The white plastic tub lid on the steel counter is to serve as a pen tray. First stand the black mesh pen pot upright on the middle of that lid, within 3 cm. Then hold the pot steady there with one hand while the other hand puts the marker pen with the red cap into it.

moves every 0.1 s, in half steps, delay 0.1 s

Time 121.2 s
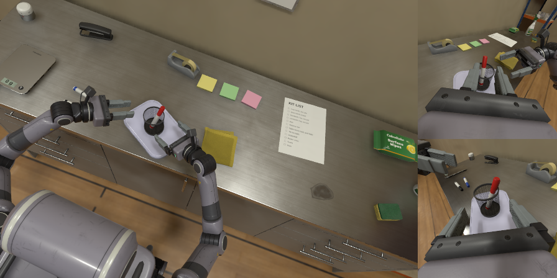C563 R504741372442537572578500563094e549766278 L469725384590528533535500406036e363746338

R515478480
hold
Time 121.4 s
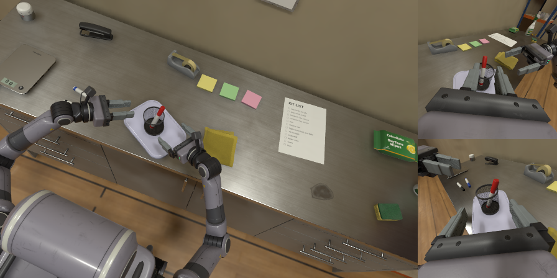C563 R506738370442537572578500563094e550766278 L469725384590528533535500406036e363746338

R500500500499500498500
hold
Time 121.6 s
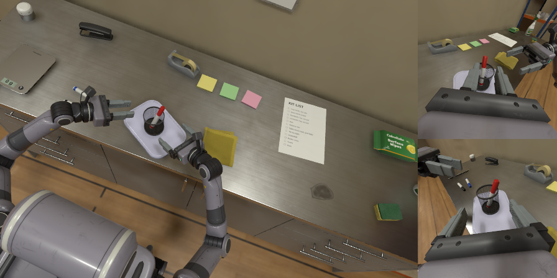C563 R506738370442537572578500563094e550765278 L469725384590528533535500406036e363746338

hold
hold
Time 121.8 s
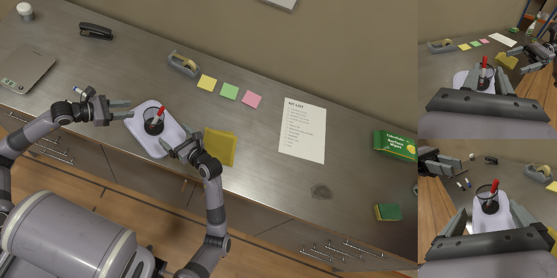C563 R506738370442537572578500563094e551765278 L469725384590528533535500406036e363746338

hold
hold
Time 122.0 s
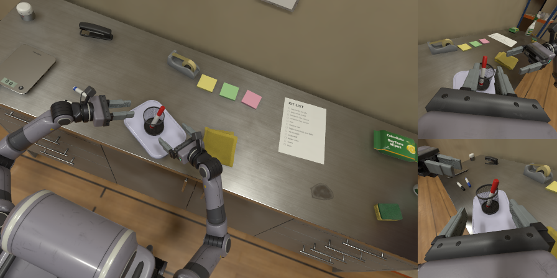C563 R506738370442537572578500563094e551765278 L469725384590528533535500406036e363746338

hold
hold
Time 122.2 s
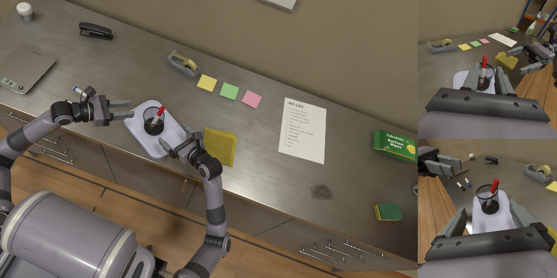C563 R506738370442537572578500563094e551765278 L469725384590528533535500406036e363746338

hold
hold
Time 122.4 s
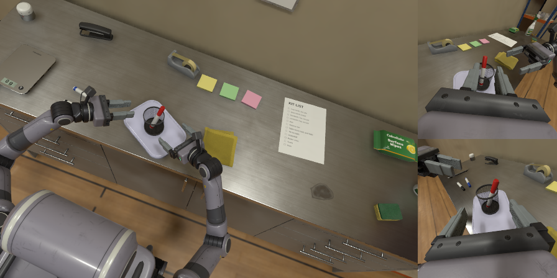C563 R506738370442537572578500563094e551765278 L469725384590528533535500406036e363746338

done
